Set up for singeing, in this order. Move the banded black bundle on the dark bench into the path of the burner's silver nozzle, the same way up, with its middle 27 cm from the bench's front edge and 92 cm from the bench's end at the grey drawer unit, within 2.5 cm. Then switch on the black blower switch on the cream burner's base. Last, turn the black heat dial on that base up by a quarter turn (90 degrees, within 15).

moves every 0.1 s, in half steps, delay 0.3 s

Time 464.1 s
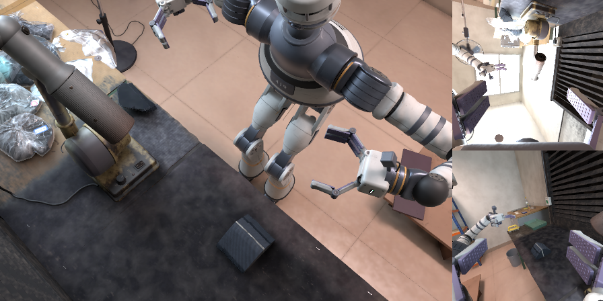C561 R490674426541507409411524461120e472701538 L561687351406507535466505406120e663713369

hold
L496506499494504500500
L493516495482510495500
L486528492471518493500
L481538488460524491500
L477544487454528491500
L477546487450528490500
L475548486449530489500
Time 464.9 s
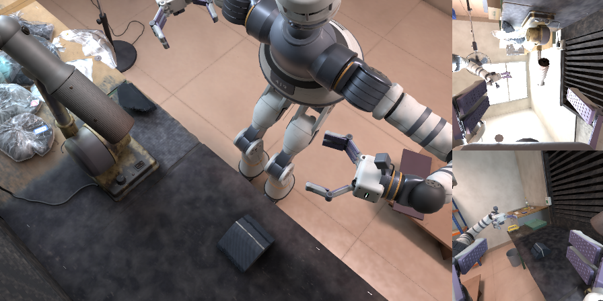C561 R490674426541507409411524461120e472701538 L559691350410516542457492410120e661710365

L476548484449530487500
L476548484451528488500
L478546485450528490500
L478546485450528490500
L478546485449528489500
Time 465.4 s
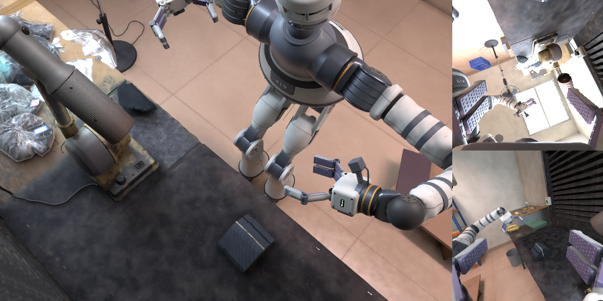C561 R490675426541507409411524461120e472701538 L553704346426544551433462436120e650699354

L479546483449528489500
L479546483450528490500
L477546483450528490500
L477546483450528490500
L477544483450528490500
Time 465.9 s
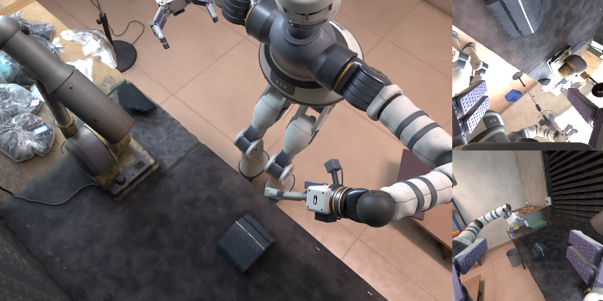C561 R490674426541507409411524461120e472701538 L548715342442569544419449473120e639692348

L479544483450528490500
L479544483448528491500
L477544483448528491500
L477544483450528492500e471496491
L477544483450528492500
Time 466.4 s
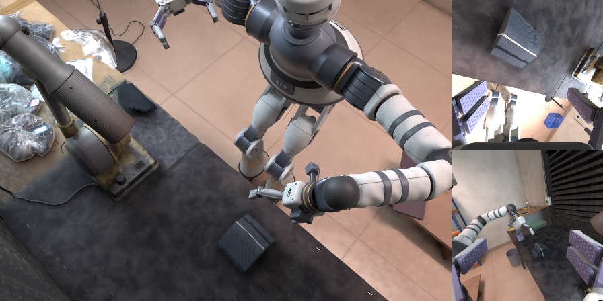C561 R490674426541507409411524461120e472701538 L542728337460590519413456523120e630686345

L479544483450528492500
L481544482450528490500
L484538485458524493500
L489530489467518496500
L494518493479512498500
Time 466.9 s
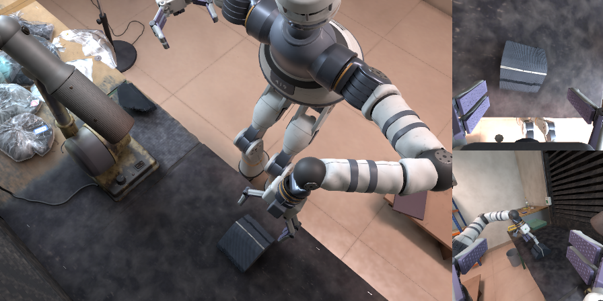C561 R490674426541507409411524461120e472701538 L536740332469594486422483560120e622684343

hold
hold
L500502500500500500500
L496514494500502500500
L490530488500506500500
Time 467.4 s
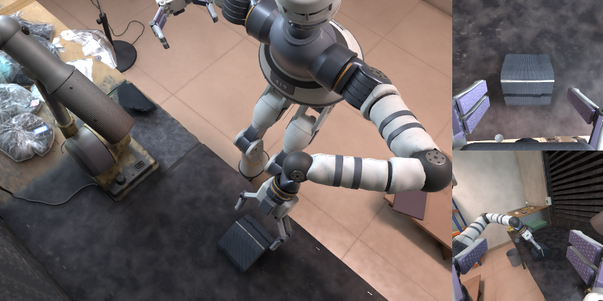C561 R490674426541507409411524461120e472701538 L534745330469590470430500571120e618683342

L484546481500506500500
L480556480
L481554482
L484546485
L487534489
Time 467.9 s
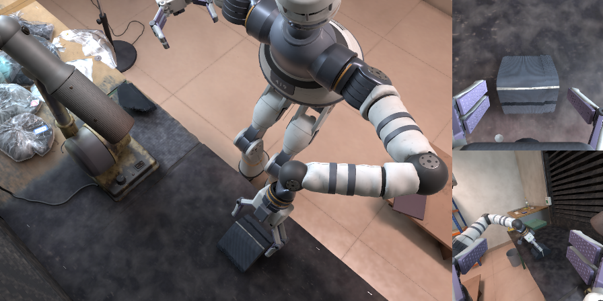C561 R490674426541507409411524461120e472701538 L532751328469591471432500573120e616685341

L492524493
L495512496
hold
hold
hold
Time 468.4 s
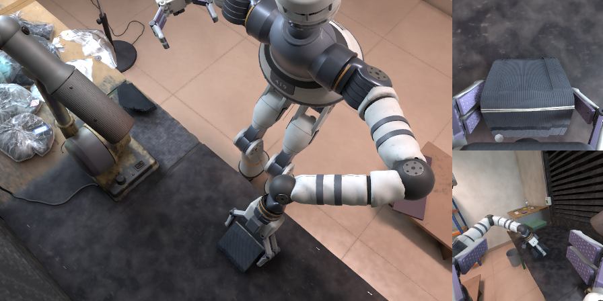C561 R490674426541507409411524461120e472701538 L528762324469591471432500574120e610689339

L500500500500502500462
hold
L500500500500500500500
hold
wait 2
L498498499e503506499
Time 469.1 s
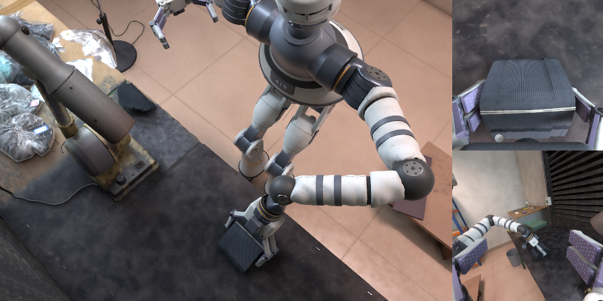C561 R490674426541507409411524461120e472701538 L528762324468590471433500574107e610689339

L496486499
L486468503
L467452507
L446454514
L423468518
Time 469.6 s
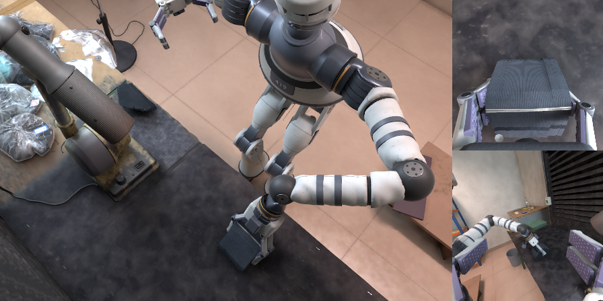C561 R490675426541507409411524461120e472702538 L528761324469591471433500574094e610689339

L407482520
L402492522e404498511
L398496525e403510519
L396498525
L395498524
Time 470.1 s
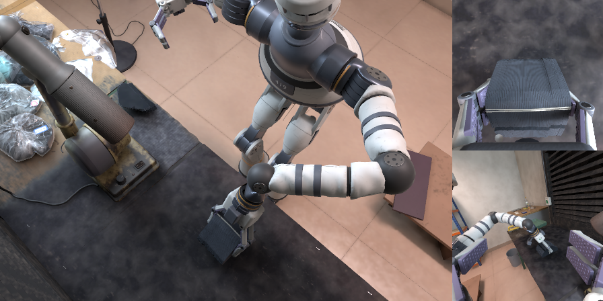C561 R490674426541507409411524461120e472702538 L512752328469591472433500574094e595684341

L395498524
L402502522
L416510519
L435518514e439534537
L454522508
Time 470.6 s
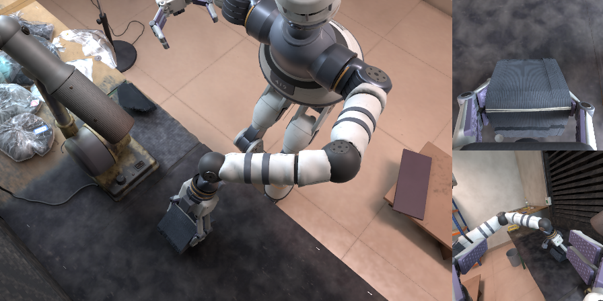C561 R490675426541507409411524462120e472701538 L485752334470591472433500574094e569686349

L475518503
L491508501
L500500500
hold
hold
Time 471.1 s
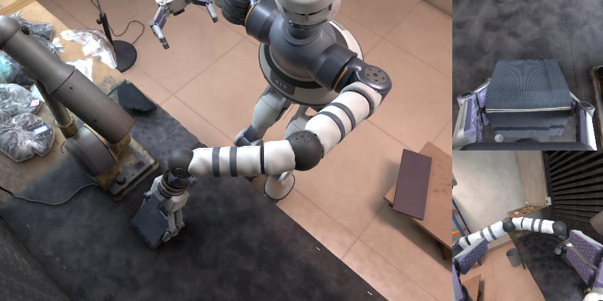C561 R490675426541507409411524461120e472701538 L470756337469591472433500574094e554693358

L500508500
L500516500
L500520500
L503518499
L502512501
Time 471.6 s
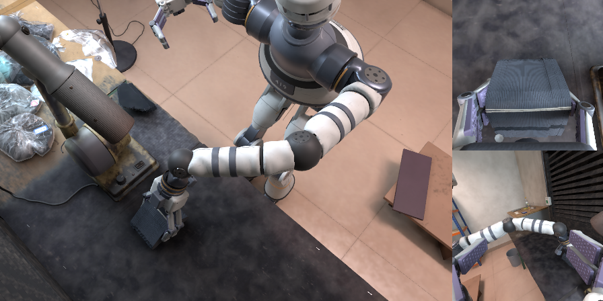C561 R490674426541507409411524461120e472701538 L469758337468590471433500574094e554694358

hold
hold
L500502500500500500526
hold
hold
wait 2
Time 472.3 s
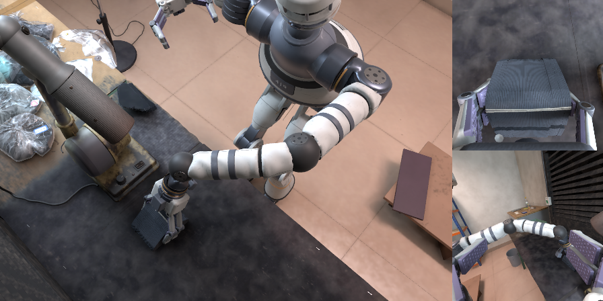C561 R490674426541507409411524461120e472701538 L469761337468590471433500574094e554696358

hold
L501496503
L506480507
L513462511
L521442519
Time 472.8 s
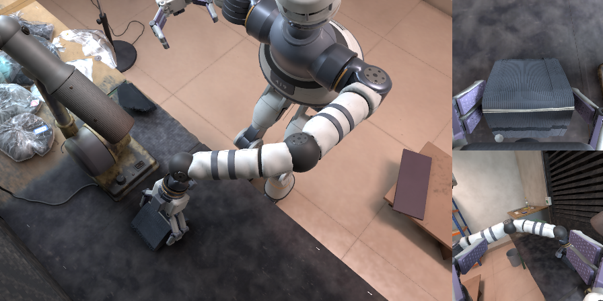C561 R490675426541507409411524461120e472701538 L469762337468590471433500574120e554696358

L524432522e528454489
L523434519e525462490
L518450515
L510474508
hold
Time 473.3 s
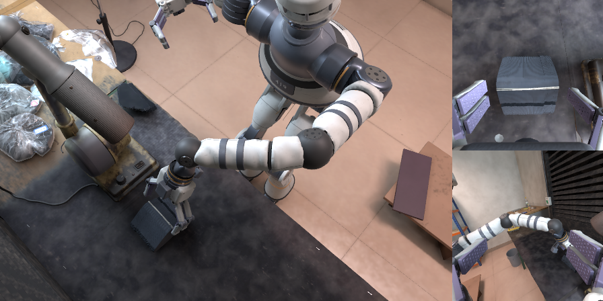C561 R490674426541507409411524461120e472701538 L474749341468590471433500574120e558687356

hold
L500500500
hold
L495500509500502500460
L485500522499502502460
L472498539497504501460
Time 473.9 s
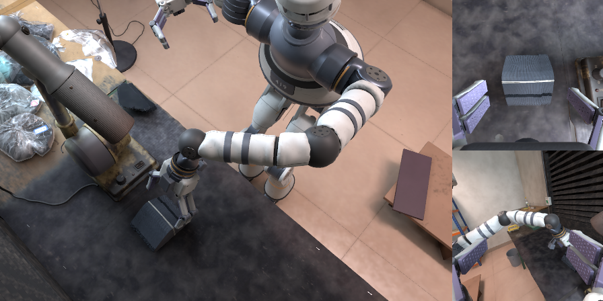C561 R490675426541507409411524461120e472701538 L475744343468590471433500574120e561684355

L464496555497508503500
L459498562499510504460e468502528
L457498563499510504460e467508530
L457500563496510505460e466508532
L459502563496512505460
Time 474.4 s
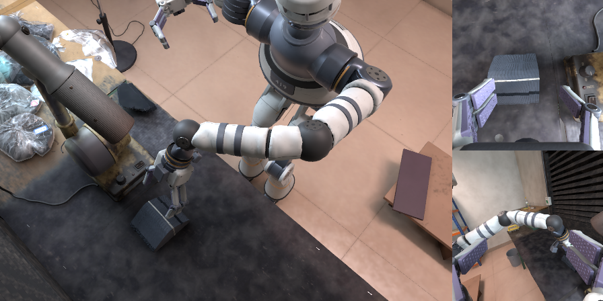C561 R490674426541507409411524461120e472701538 L470744350467590471435500576090e556683359

L460502560498512506460
L459502557498510506460
L457508550499508504460
L456514541499506502461
L461520528499504502500
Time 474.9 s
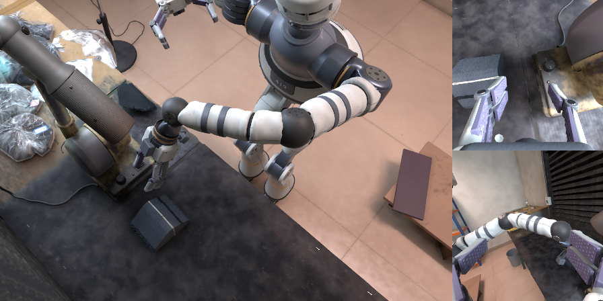C561 R490675426541507409411524461120e472701538 L461744365462588472442500582069e548684368

L470524516
L481524510499502502500
L492524503
L498520499
L500514500499500502500
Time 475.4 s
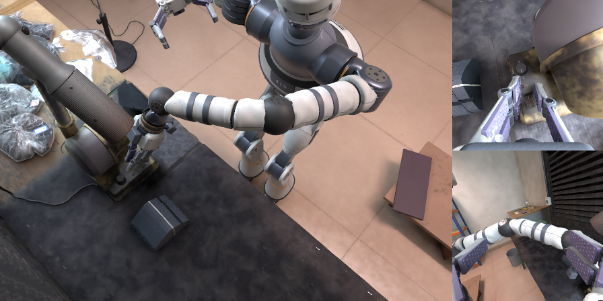C561 R490675426541507409411524461120e472701538 L450748376458587474447500585010e540690378

L500510500
hold
hold
hold
L501500498500500500532e500506496
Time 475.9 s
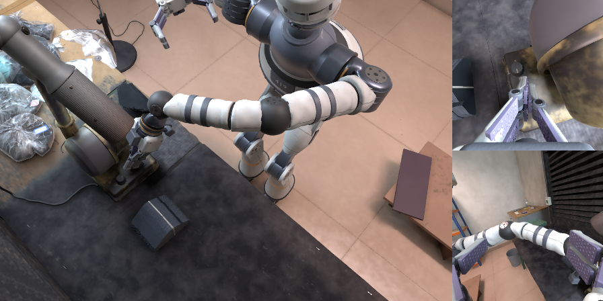C561 R490674426541507409411523461120e472701538 L449752377457586473447500585000e539692379

L501494498
L501486492497502503500
L499480485494502511500
L497484475491504518500
L495490468487506523500
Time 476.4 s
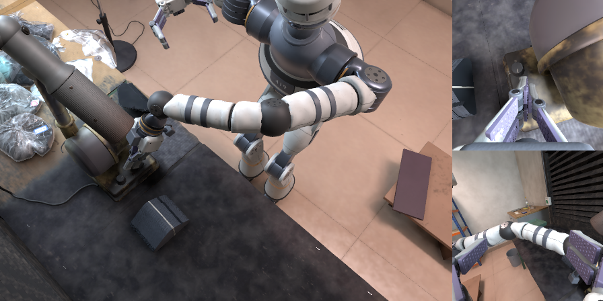C561 R490675426541507409411524461120e472701538 L449751376457586473447500585000e539692378

L492494469487506523500
L490500475488504519500
L488506481493502512500
L485512488
L484516492
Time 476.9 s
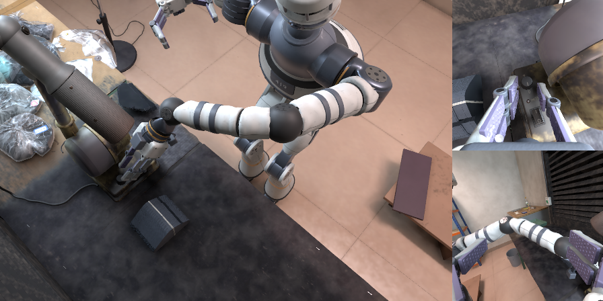C561 R490674426541507409411524461120e472701538 L447748370442575467451500587032e544688372

L483516494
L487514495
L491508496
L496504499
hold
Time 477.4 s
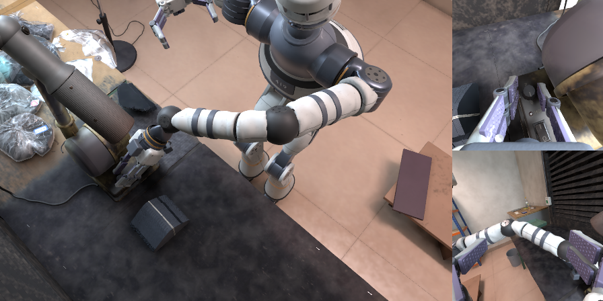C561 R490674426541507409411524461120e472701538 L443751367440572466451500587032e542691373

hold
hold
L498500499500502500486
hold
L500500500500500500500
hold
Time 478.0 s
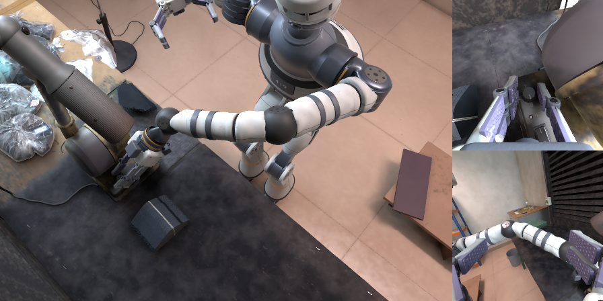C561 R490674426541507409411524461120e472701538 L443752366439572466451500587032e542693373

hold
hold
hold
hold
L501500498500504500493
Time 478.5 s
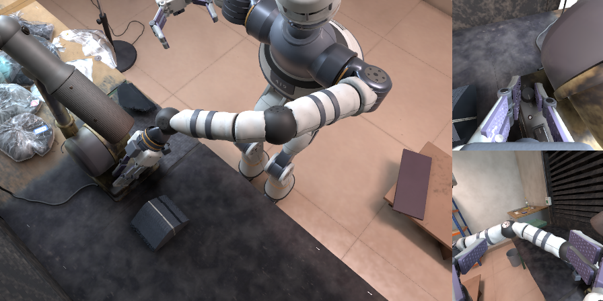C561 R490674426541507409411524461120e472701538 L442752367439572467452500588023e542693374

L501500498500510500504
L501500498500520500500e513504477
L501500498499528497500
L501500498501532498500
L501502498501534498500
L501500498498534499500
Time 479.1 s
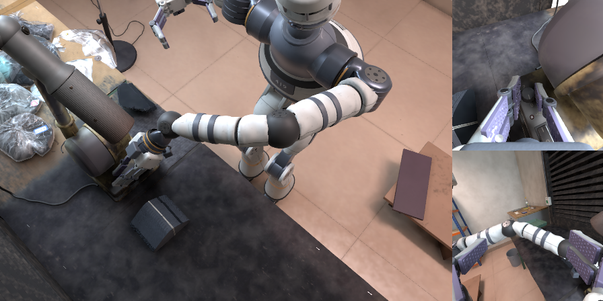C561 R490675426541507409411524461120e472701538 L442752367436572473461500592023e543693371

L501500498498534499500
L501500498498532499500
L501502498498534499500
L501502498498534499500
L501502498499534497500
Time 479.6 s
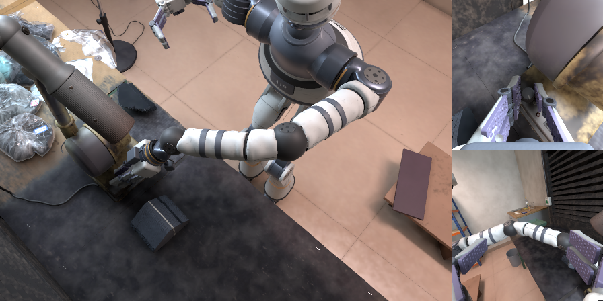C561 R490675426541507409411524461120e472701538 L442752366432573493492501600023e547696365

L501502498499532497500
L501502498498532499500
L501502498497530501500
L501502498498524499500
L501502498498514499500
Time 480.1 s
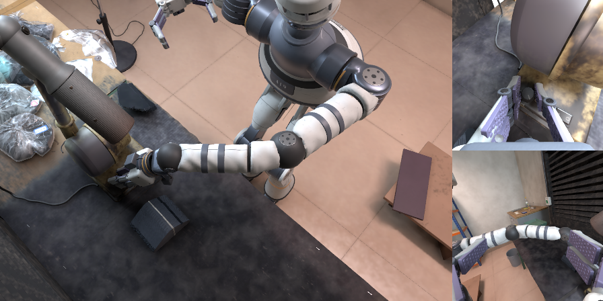C561 R490675426541507409411524461120e472701538 L442752366434574513522502598023e548703363

L501502498498506499500
hold
hold
L501502498498500499510
hold
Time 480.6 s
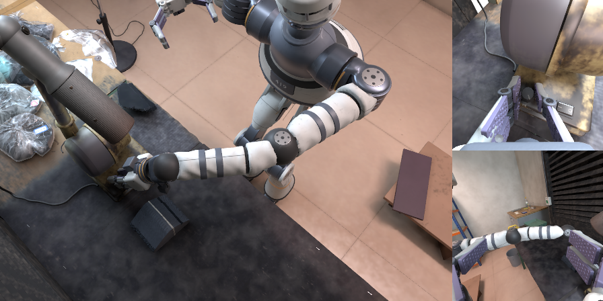C561 R490674426541507409411524461120e472701538 L442752366437574523537503593023e545706367

hold
hold
hold
hold
L499498502500498500500
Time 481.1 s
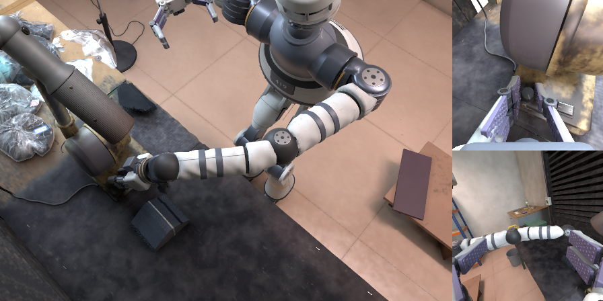C561 R490675426541507409411524461120e472701538 L442752366437574523537503593024e545706367

L499498502500490500500
L500498500502478501500
L500498500502466501500e519484477
L500498500504458501500
L500498500504454501500
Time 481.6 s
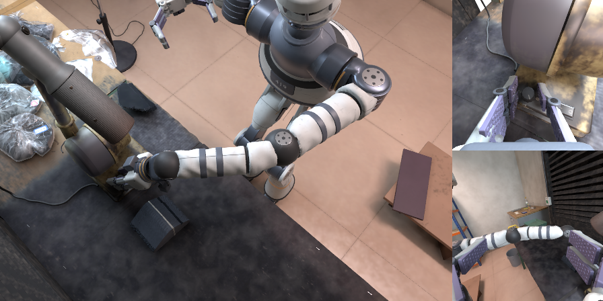C561 R490674426541507409411524461120e472701538 L442752366436574519532503595033e545706366

L501500503504452501500
L501500503501450503500
L501500503501450503500e484466526
L500498500501452503500
L500500500502452501500
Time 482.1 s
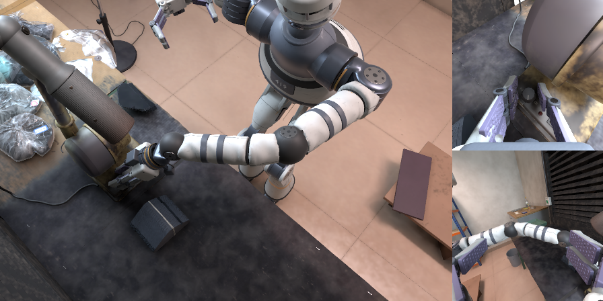C561 R490675426541507409411524461120e472701538 L442752366432573498498501600033e548698364

L499502502502460501500
L499502502499470502500
L500502500499484502500
L500500500500494500500
hold
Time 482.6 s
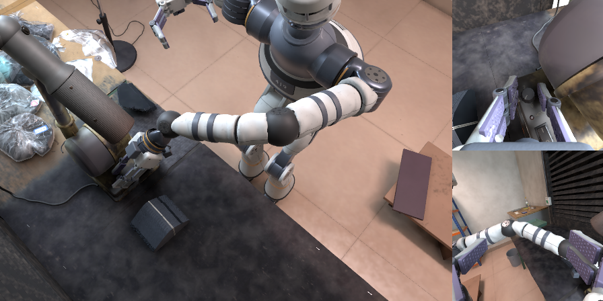C561 R490674426541507409411524461120e472701538 L442752366438572469456500590033e543692372

hold
L502500501500500500485
hold
L500500500
hold
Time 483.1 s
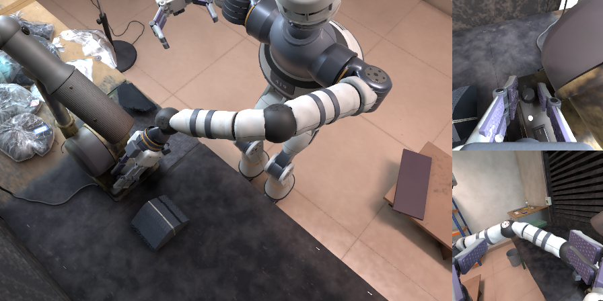C561 R490674426541507409411524461120e472701538 L442752366439572466451500587033e541692374

hold
hold
L500502500500502500493
L500502500501508498504
L501502498501518498500
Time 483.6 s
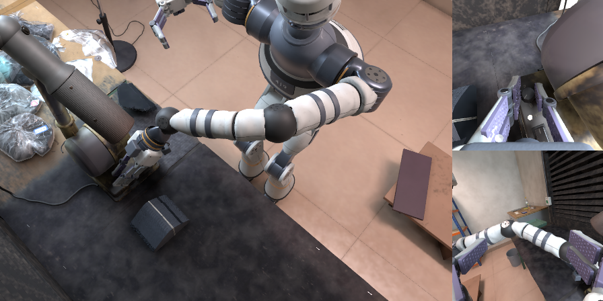C561 R490674426541507409411524461120e472701538 L442752367439572466451500587023e541692374

L501502498501528498500
L501502498501534498500
L501502498501536498500
L501502498501536498500
L501502498501536498500
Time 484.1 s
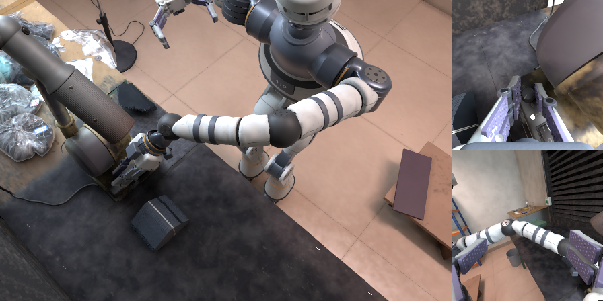C561 R490674426541507409411524461120e472701538 L442752367435573476466500594023e543692371

L501502498501536498500
L501502498499536497500
L501502498499536497500
L501502498501530498500
L501502498500520500500
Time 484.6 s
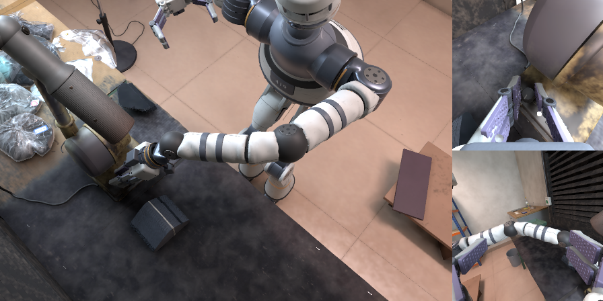C561 R490675426541507409411524461120e472701538 L442752366432574499499500600023e548697364

L501502498500510500500
hold
hold
hold
L501502498500500500510
